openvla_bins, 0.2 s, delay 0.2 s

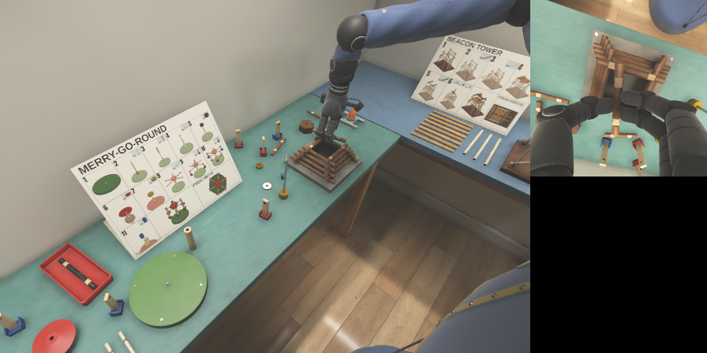R 224 -143 1051, -1 69 73, -51 62 -60, 7, tips 0 -17 159, 15 12 160, -15 12 160. Base. Camera 783, 1 -69 -72

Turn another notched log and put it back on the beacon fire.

124 139 130 128 130 130 0 128 128 128 128 128 128 128 128 128 128 128 128
